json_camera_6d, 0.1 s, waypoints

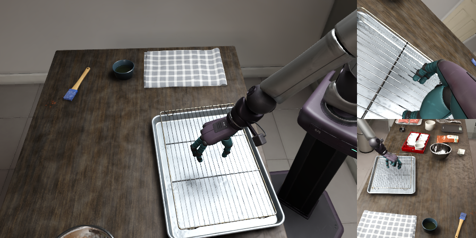R 101 108 964, -1 66 75, -99 9 -9, 61, tips 15 11 125, 23 85 126, 6 88 125, -10 43 56, -22 41 51. Camera 860, 0 -67 -74
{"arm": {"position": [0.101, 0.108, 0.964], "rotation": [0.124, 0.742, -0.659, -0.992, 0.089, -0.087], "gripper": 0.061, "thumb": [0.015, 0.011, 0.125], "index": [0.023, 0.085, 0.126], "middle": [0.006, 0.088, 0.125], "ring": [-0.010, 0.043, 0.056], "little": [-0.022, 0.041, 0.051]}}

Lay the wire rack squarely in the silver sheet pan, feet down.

{"arm": {"position": [0.101, 0.111, 0.968], "rotation": [0.124, 0.742, -0.658, -0.992, 0.089, -0.087], "gripper": 0.047, "thumb": [0.017, 0.040, 0.119], "index": [0.023, 0.070, 0.125], "middle": [0.005, 0.072, 0.122], "ring": [-0.010, 0.042, 0.057], "little": [-0.021, 0.041, 0.052]}}
